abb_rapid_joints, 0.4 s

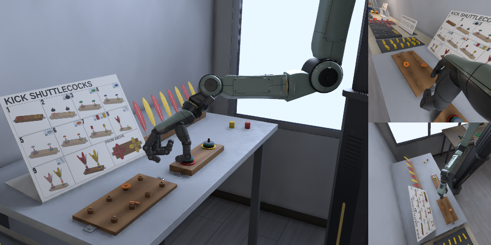R joints -62 -2 92 24 -51 0, 215 484 903, -35 22 -91, 48 88 2, 24, tips 22 26 129, 22 86 130, 8 52 89, -13 49 79. Torso joints 832. Base. Camera -632 945 1344, 81 -49 -31, -52 -85 1
MoveAbsJ [-61.7,-2.4,92.3,24.4,-51.5,-0.2], vmax, fine, tool0;
g_MoveTo 24.4;
Set_thumb [22.4,25.8,128.6];
Set_index [22.2,86.3,130.5];
Set_middle [8.0,52.2,89.4];
Set_ring [-13.4,48.9,79.1];
Set_torso [832.4];
Set_base [0.0,0.0,0.0];

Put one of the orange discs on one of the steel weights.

MoveAbsJ [-74.3,4.5,84.0,9.7,-43.8,24.3], vmax, fine, tool0;
g_MoveTo 24.5;
Set_thumb [22.5,25.8,128.5];
Set_index [22.2,85.9,130.4];
Set_middle [8.1,52.2,89.5];
Set_ring [-13.4,48.7,78.7];
